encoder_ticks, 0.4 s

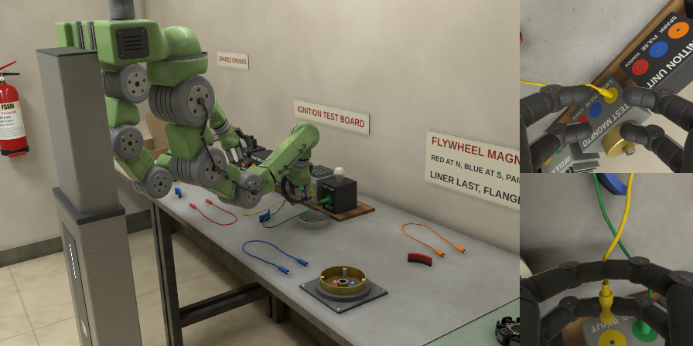R joints -19 12 30 70 155 126 70, 537 49 48, 4 36 -93, -1 93 36, 0, tips 17 -5 129, 18 3 129, -18 10 128, -18 -11 128. L joints 14 -15 34 115 140 124 -12, 505 286 142, 56 7 -82, 58 67 46, 24, tips 18 20 131, 18 -20 131, -18 -20 131, -18 20 131. Torso joints 665. Base. Camera -391 -1337 673, 48 82 -30, 85 -52 -5
1829,2180,2391,2840,3812,3478,2846,0,17,-5,129,18,3,129,-18,10,128,-18,-11,128,2205,1877,2440,3356,3644,3460,1917,24,18,20,131,18,-20,131,-18,-20,131,-18,20,131,665,0,0,2048

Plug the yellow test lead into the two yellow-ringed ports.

1834,2248,2366,2750,3850,3453,2849,0,18,18,108,18,-30,95,-18,-23,97,-18,23,98,2189,1808,2426,3423,3677,3329,1702,24,18,20,131,18,-20,131,-18,-20,131,-18,21,131,667,0,0,2048
